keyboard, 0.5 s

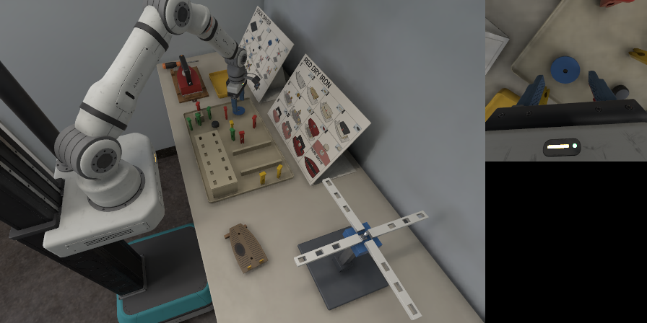R -46 751 927, 0 100 0, -36 0 -93, 73. Base. Camera 811, -3 78 62, 100 4 0

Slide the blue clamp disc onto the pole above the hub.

> a1 f31 w2
